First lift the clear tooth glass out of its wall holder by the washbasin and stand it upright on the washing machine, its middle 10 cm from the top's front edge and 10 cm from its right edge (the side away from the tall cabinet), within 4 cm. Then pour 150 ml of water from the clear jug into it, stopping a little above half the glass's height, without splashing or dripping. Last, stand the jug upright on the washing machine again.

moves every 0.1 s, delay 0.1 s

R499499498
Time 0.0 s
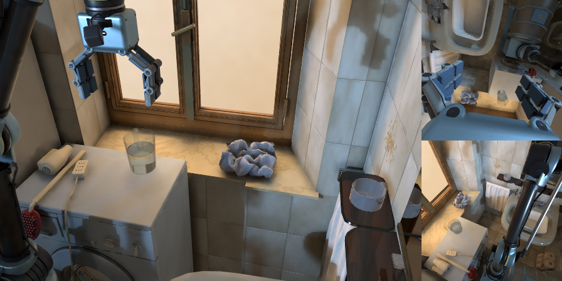C533 R455577406501600500403501525120

R505501499
R511505501
R522510504
R531514506501501499500
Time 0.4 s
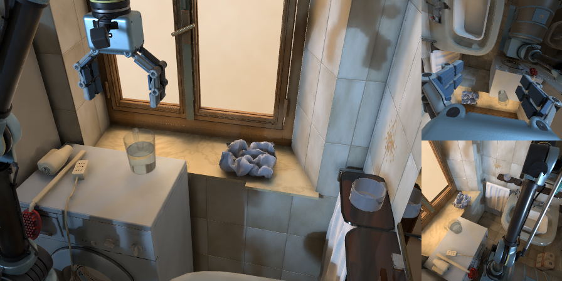C533 R458579407501600499403501525120

R541518508502503498500
R545520510502505497500
R550522511503506495500
R551522511504508494500
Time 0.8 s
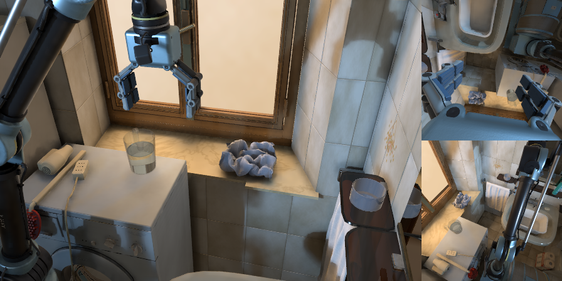C533 R476587411504600501405503531120

R551523511505510493500
R551523511506511492500
R549522510507512491500
R549522510507514490500
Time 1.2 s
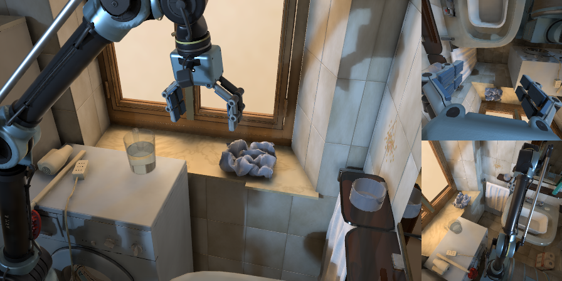C533 R498597417514599507411509545120

R547521509507515489500
R544519508508515488500
R540518507508515489500
R538517506507515489500
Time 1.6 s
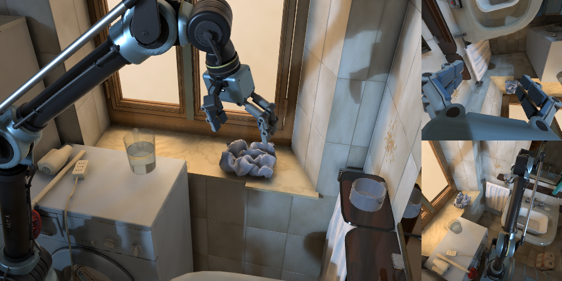C533 R518607421531594513425516564120

R536516505507515489500
R534515505508515489500
R533515505508515489500
R532515504507515489500
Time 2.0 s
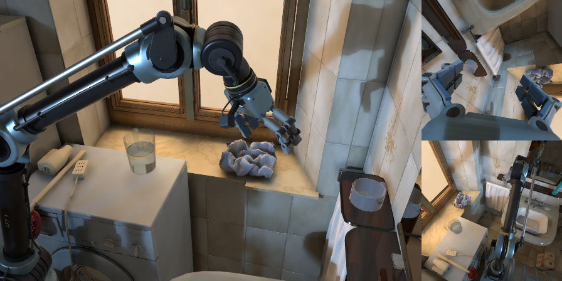C533 R533614424547587514444517581120

R531514503507515489500
R531514503507515489500
R530514503507515489500
R530514503507515490500
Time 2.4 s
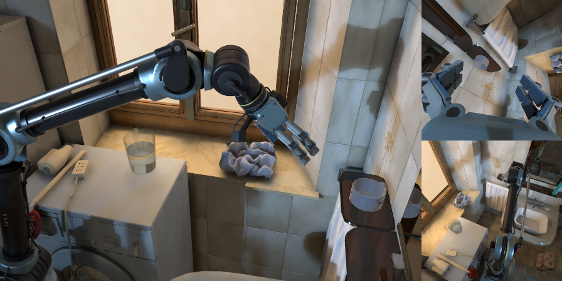C533 R547621427562578510466515593120

R530514502507515490500
R531515501507515489500
R532516501507515489500
R535518501507515490500
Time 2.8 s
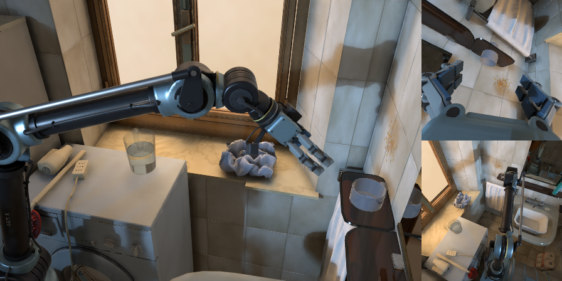C533 R560627428575567502489508599120

R535519500506513491500
R535520499504510493500
R529517498503506496500
R520512498
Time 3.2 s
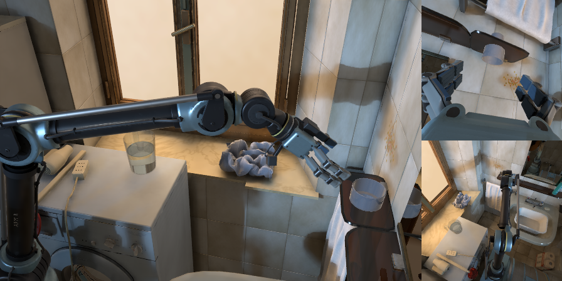C533 R575636429581558494507501600120

R510505497
R504502498
hold
hold
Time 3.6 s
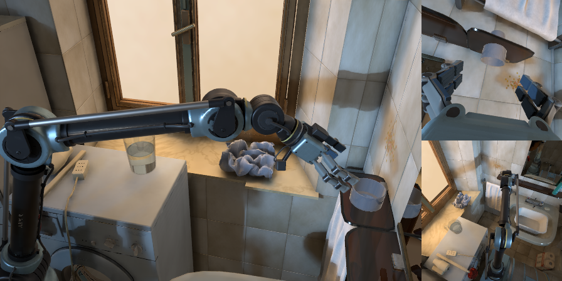C533 R579639429582558494508500600120

hold
hold
hold
R499499497
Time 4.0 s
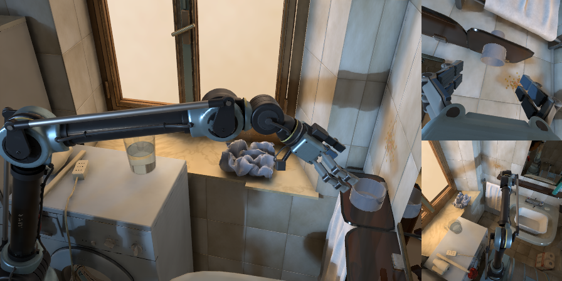C533 R579639429582557494508500600120

hold
R500499497
R500499498
hold
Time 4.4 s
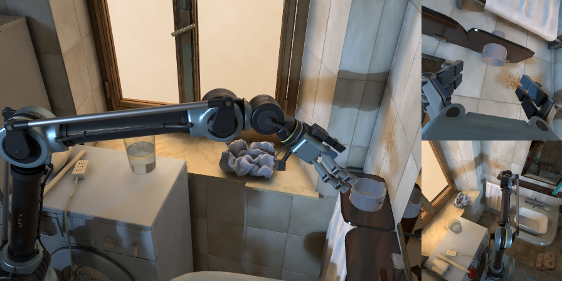C533 R579638429582557494508500600120

hold
R502502498
R505505498
R508510498
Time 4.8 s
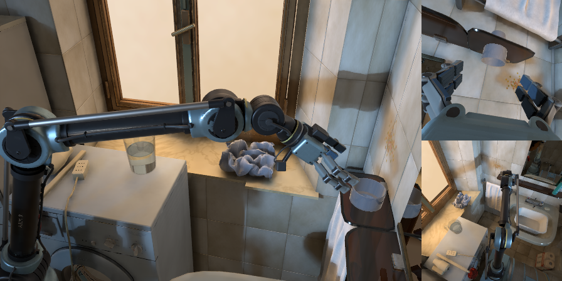C533 R580639429582557494508500600120

R511513498
R516517498
R519520498
R521521497
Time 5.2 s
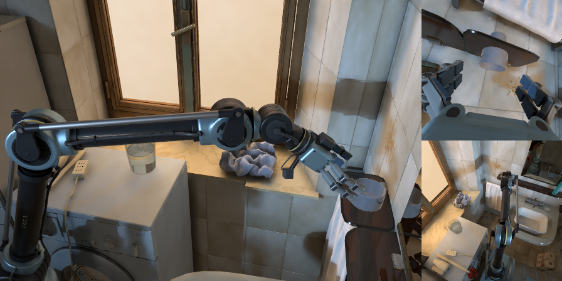C533 R585646429582557494508500600120

R521519497
R518516497
R514512498
R510507498
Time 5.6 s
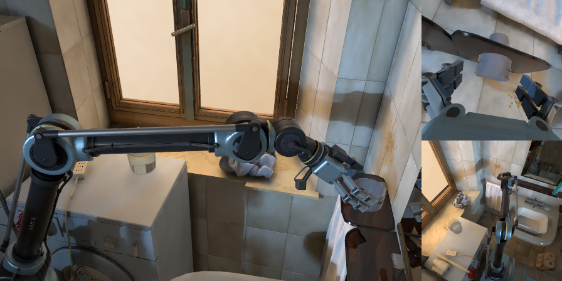C533 R594654428582557494508500600120

R507504498
R503502498
hold
R499499499500500500460
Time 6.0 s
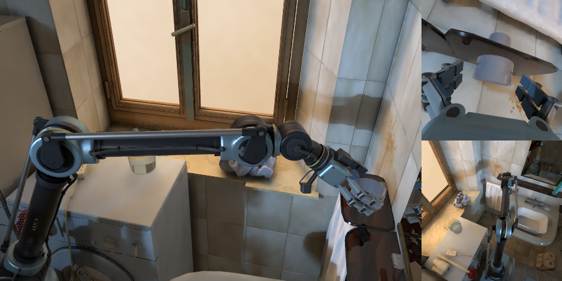C533 R596656428582558494508500600120

R500499499500500500460
R500499499500500500460
R500499498500500500466
hold
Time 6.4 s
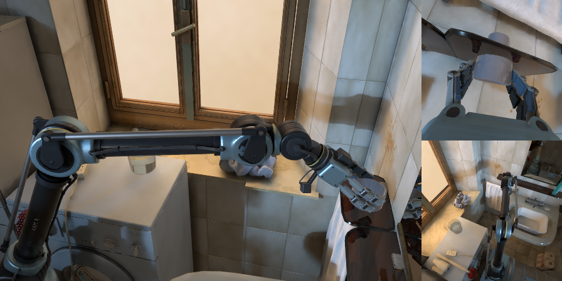C533 R596655428582557494508500600081

hold
hold
hold
R500495499
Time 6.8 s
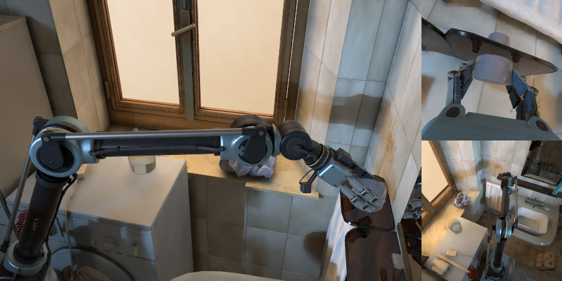C533 R596655428582557494508500600080

R500489499
R499481499
R499475498
R499471498500500499500
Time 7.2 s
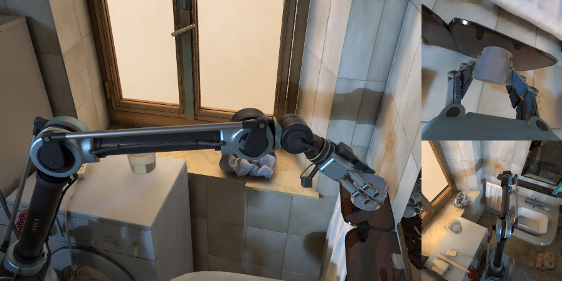C533 R596651428581558494508500600080

R500472498
R500478499
R500485499
hold
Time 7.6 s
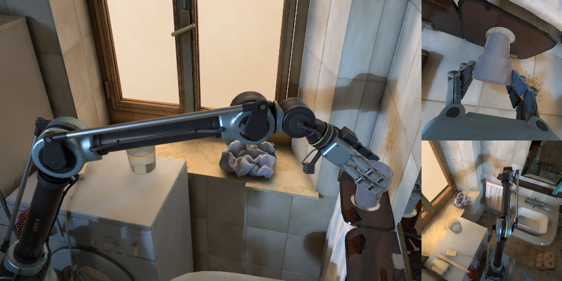C533 R596639428582557493508500600080

hold
R500499498
hold
R499499499
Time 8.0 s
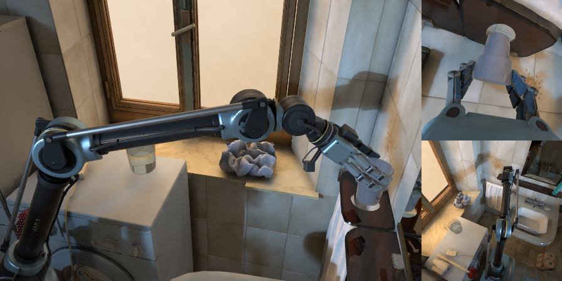C533 R596638428582557493508500600080

R492499499
R484498500
R472497502500499500500
R462498505500498501500
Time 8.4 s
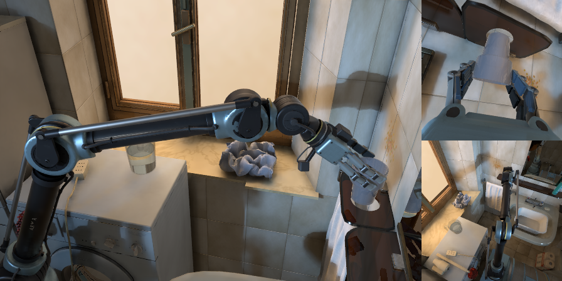C533 R592638428582557494508500600080

R451499508500497501500
R447501511500496501500
R445501512501494500500
R445503514501493501500
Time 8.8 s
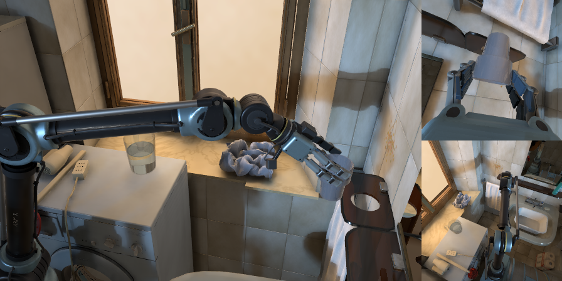C533 R571638433582557497503501600080

R445504515500493501500
R446505516500493501500
R446506517501492501500
R447507517501492501500
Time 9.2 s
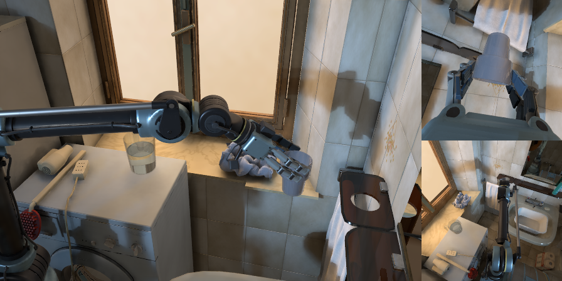C533 R548640440582557506493500600080

R447507518500491501500
R447508518500491501500
R447509519500491500500
R448510519500491500500
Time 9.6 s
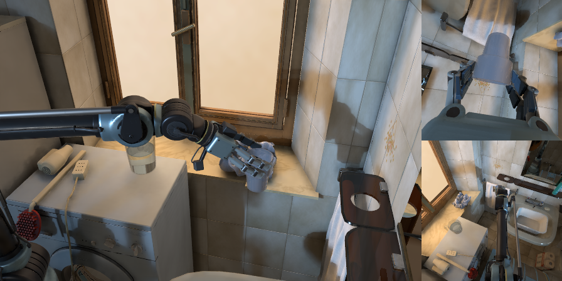C533 R525644448581557516481500598080

R448511519501490501500
R449511520501490501500
R449512520500490501500
R449513520500490501500
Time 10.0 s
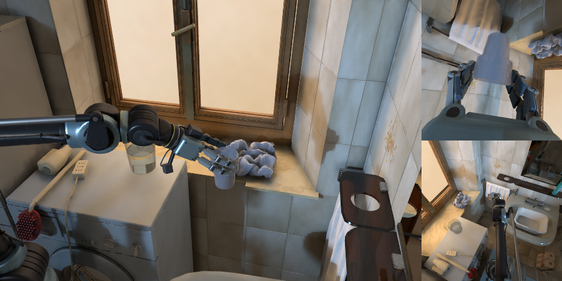C533 R502649458578557526468500595080

R449514520500489501500
R450515520501489500500
R450516520501489500500
R450517520500490501500
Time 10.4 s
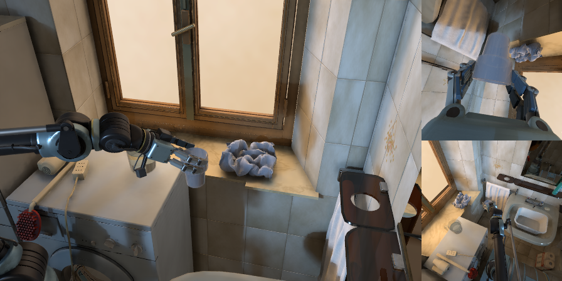C533 R481656467573557537454501589080

R451518520500490501500
R452519520501489501500
R452521520501489501500
R453523519500490501500
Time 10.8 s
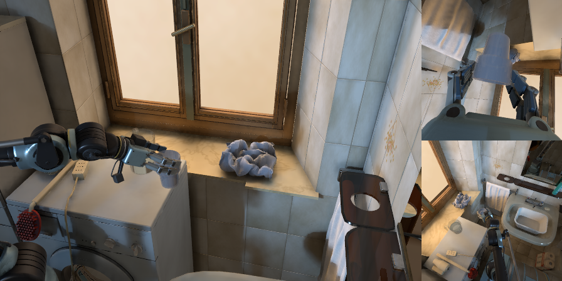C533 R460665476567557547442500582080

R454525519500490501500
R456528518500490500500
R458532517500491500500
R462535515501491501500
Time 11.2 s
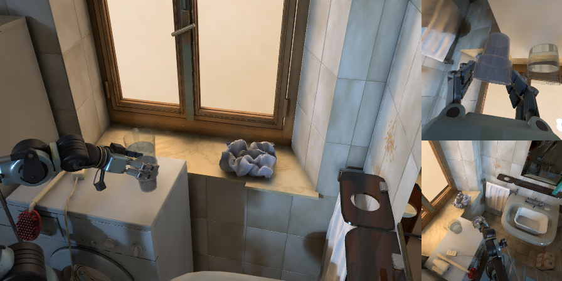C533 R440677485561557555432501573080

R469535512501493501500
R477533508500495501500
R485525504
R493517501
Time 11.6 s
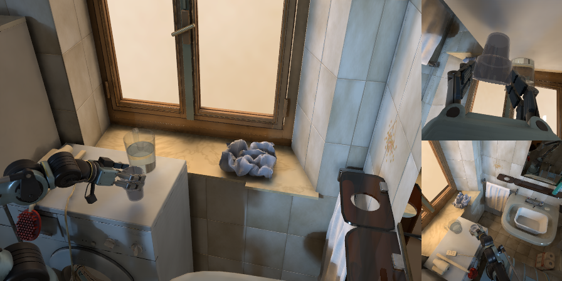C533 R428692491556557560426501567080

R498508499
hold
hold
hold
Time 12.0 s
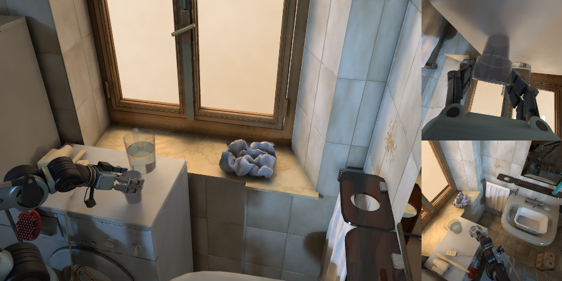C533 R427695491555557561426500567080

hold
hold
R501498497
hold
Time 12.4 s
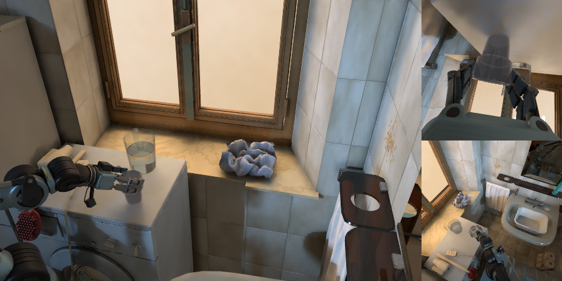C533 R427695491555557561426500567080

hold
R501499497
hold
hold
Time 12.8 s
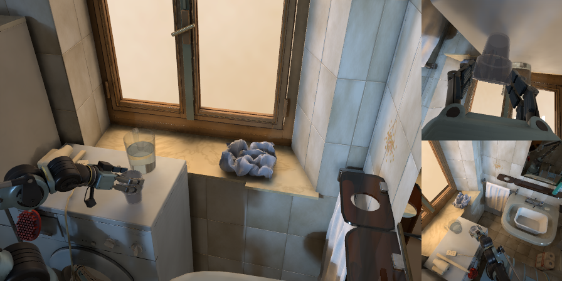C533 R427695491555557561426500567080

R501500497
R501502497
R501503497
R500504497
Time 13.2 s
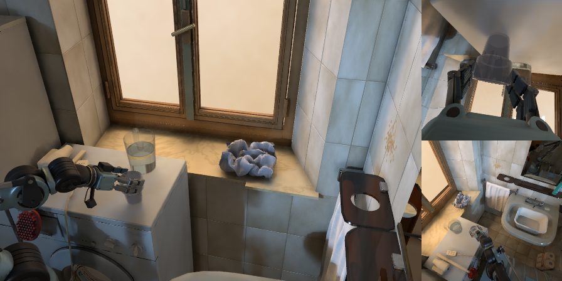C533 R427696491555557561426500567080

R500504497
R501504497
R501504497
R500499497
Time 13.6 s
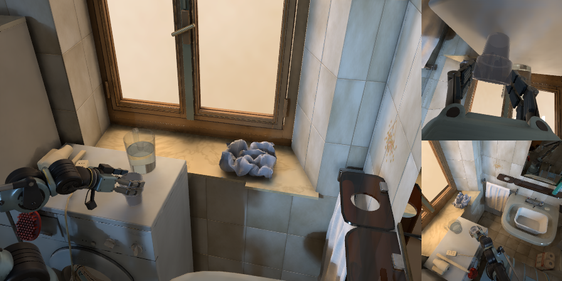C533 R427698491555557561426500567080

hold
R501499498
hold
hold
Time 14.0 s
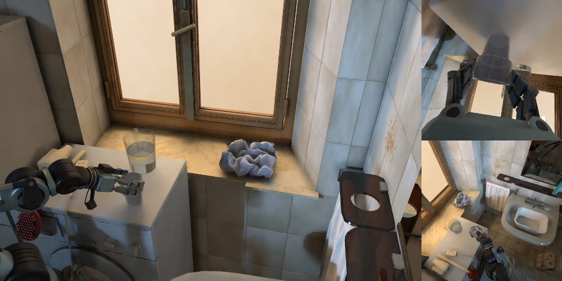C533 R427698491555558561426500567080

hold
R501499497500499500523
hold
hold
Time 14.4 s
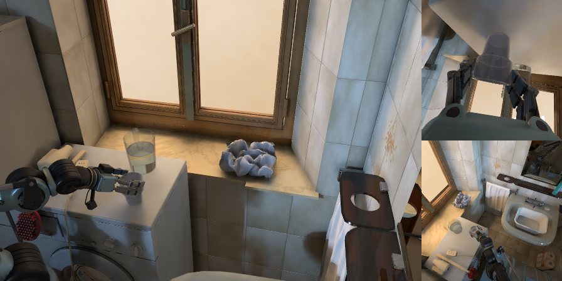C533 R427698491555558561425500567086

hold
hold
hold
R499492496
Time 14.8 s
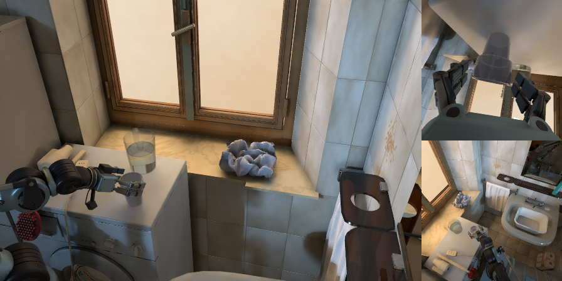C533 R427698491555558561425500567103

R498483496
R496472497
R495463501500500499494
R492457508496497494500
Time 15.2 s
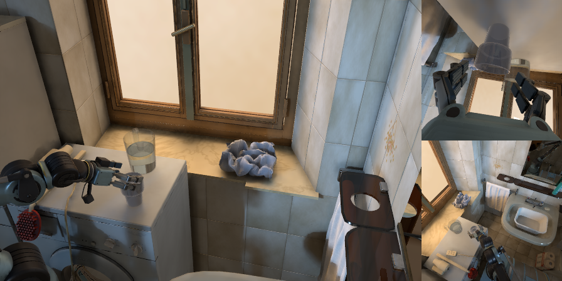C533 R425689491555558561425500567103

R489454516491494488472
R488460521486491483500
R490469522483488480500
R490476523481486478481
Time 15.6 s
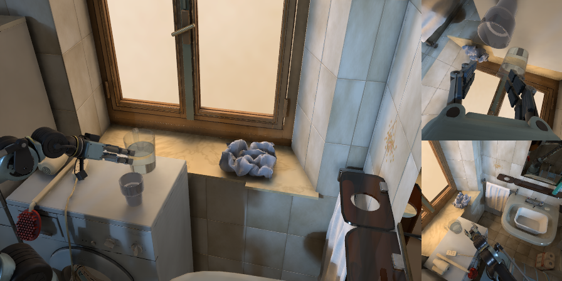C533 R420672499560557557422525557075

R490481524478485476500
R490484525475485475477
R490486525474485476500
R489489525473484477489
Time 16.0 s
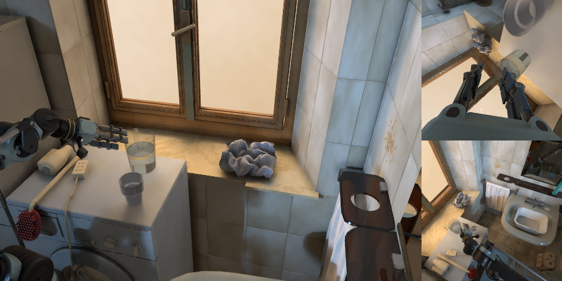C533 R416665508566554552427562529045

R489492524472484477500
R490493523471485478500
R490495523471486479500
R490497524470486480500
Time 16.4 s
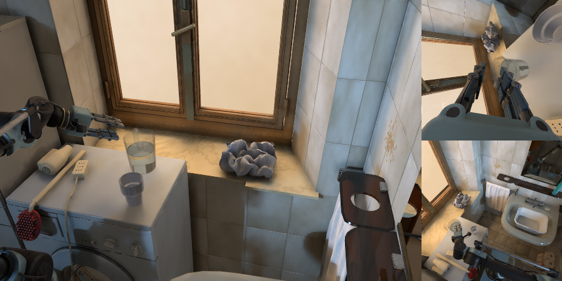C533 R411662521574550545456587476034

R489499524470485480500
R489500523469485481500
R489502523469486482500
R490504524469486483500
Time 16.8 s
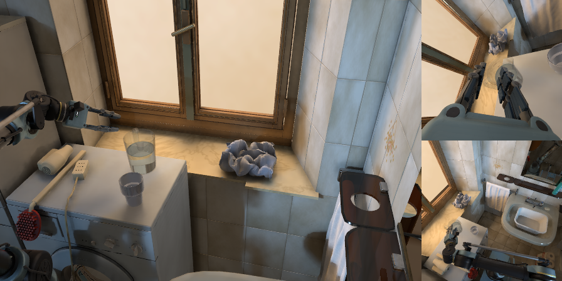C533 R407662531579546540491573433034

R490506525468485483500
R490509525468485483500
R490514526468485484500
R491522528470485486500
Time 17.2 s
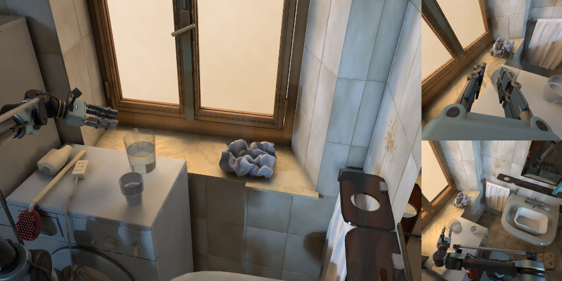C533 R402666543583543536523532408034

R493533530475487488500
R497540527483491491500
R501540519492496496500
R504533510
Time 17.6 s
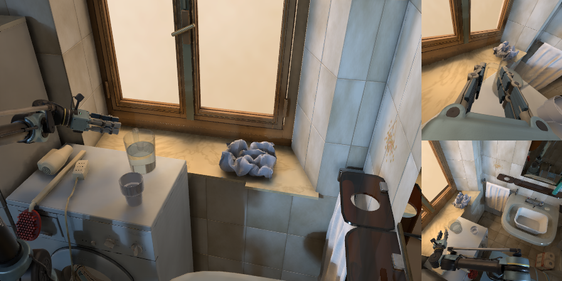C533 R400679554584540536540498408034

R505524505
R503514502
R501505499
hold
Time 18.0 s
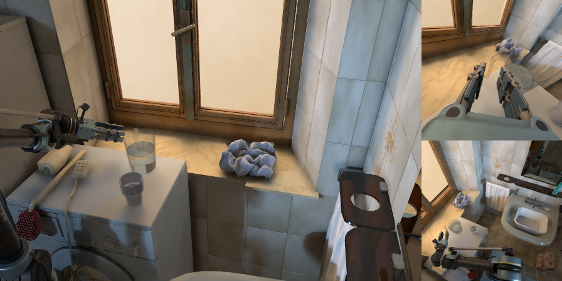C533 R402691557584540536540497409034

hold
hold
hold
hold
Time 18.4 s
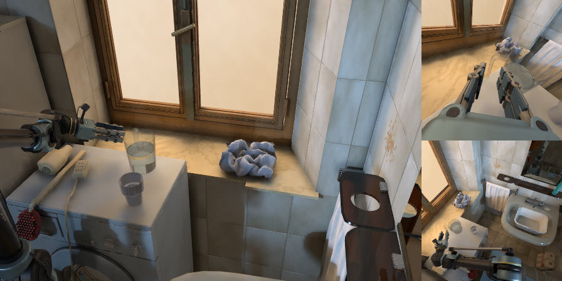C533 R402691557584541536540497409034

R499498500
hold
hold
hold
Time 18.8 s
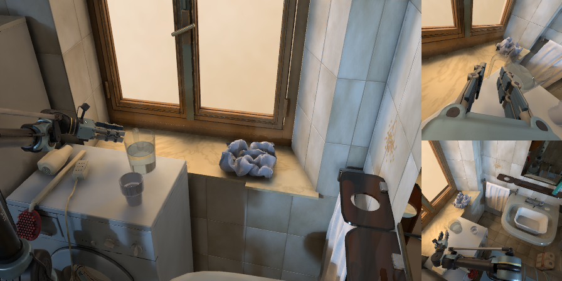C533 R402690557584541536540497409034

R502501500
R505503501
R509507503
R513509504
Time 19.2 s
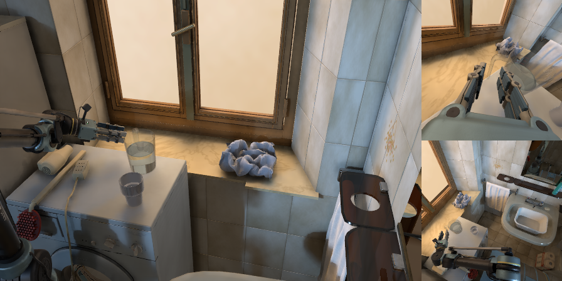C533 R404692558584541536540497409034

R517511506
R520511507
R520510507
R517507506
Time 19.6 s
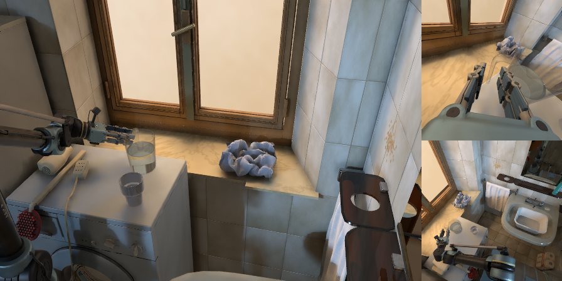C533 R412697561584541536540497409034

R512504504
R507502502
R504500501
R501499500
